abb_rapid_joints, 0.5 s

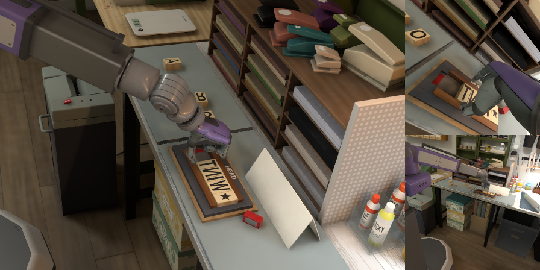R joints 43 73 165 27 -44 -49, 614 -431 813, 0 -2 -100, 99 -17 0, 33, tips 16 10 122, 15 83 123, 7 33 78, -8 29 72, -17 30 62. Torso joints 698. Base. Camera 75 -1214 1613, 43 66 -61, 87 -49 8
MoveAbsJ [43.2,73.4,165.4,27.5,-44.1,-48.5], vmax, fine, tool0;
g_MoveTo 33.0;
Set_thumb [15.5,10.1,121.9];
Set_index [15.3,83.3,123.0];
Set_middle [6.7,33.0,78.5];
Set_ring [-7.9,29.2,71.6];
Set_little [-17.4,30.4,62.4];
Set_torso [698.3];
Set_base [0.0,0.0,0.0];

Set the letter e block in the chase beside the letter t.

MoveAbsJ [37.3,74.0,126.8,10.6,-37.6,-16.9], vmax, fine, tool0;
g_MoveTo 34.0;
Set_thumb [15.5,10.3,121.9];
Set_index [15.3,84.5,123.2];
Set_middle [6.7,35.7,86.5];
Set_ring [-8.6,30.8,77.6];
Set_little [-17.3,32.3,70.4];
Set_base [-0.2,0.0,0.0];
